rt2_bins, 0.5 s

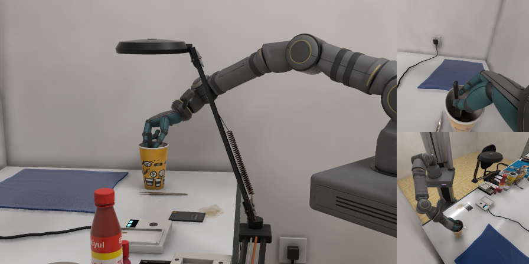R 614 290 870, -33 55 -77, 86 51 0, 5, tips 12 27 105, 13 52 106, 5 37 54. Camera -458 1012 1179, 75 -62 -21, -64 -77 0

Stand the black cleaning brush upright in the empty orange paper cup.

0 128 128 128 128 128 128 226 129 126 128 128 129 127 128 128 133
